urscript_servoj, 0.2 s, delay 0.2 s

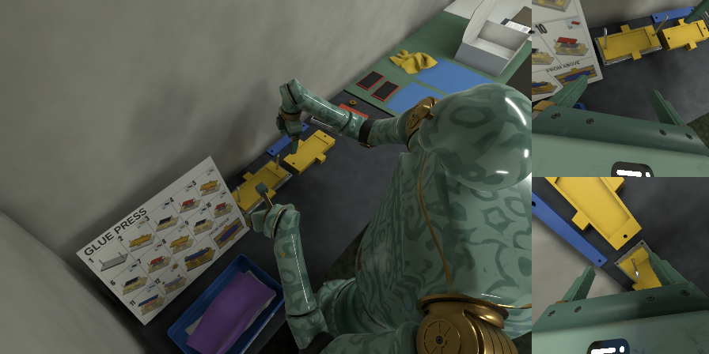R joints 20 36 5 104 143 165 80, 410 -423 138, 1 0 -100, -50 87 0, 95. L joints 35 5 -49 111 64 -104 33, 414 -87 182, 28 -56 -78, -89 -46 1, 110. Torso joints 383. Base. Camera 315 383 992, 13 -59 -80, -98 -21 0
servoj([0.3476, 0.6271, 0.0863, 1.8113, 2.5007, 2.8773, 1.3956]) # right
rq_move(34) # right
servoj([0.6171, 0.0789, -0.8537, 1.9291, 1.1211, -1.8127, 0.5741]) # left
rq_move(0) # left
set_torso([0.383])
set_base([0.000, 0.000, 0.0000])

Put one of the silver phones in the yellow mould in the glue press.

servoj([0.1955, 0.6653, 0.3574, 1.7825, 2.5227, 2.8372, 1.4009]) # right
servoj([0.6176, 0.0784, -0.8543, 1.9299, 1.1207, -1.8146, 0.5760]) # left
set_base([0.000, 0.000, -0.0001])
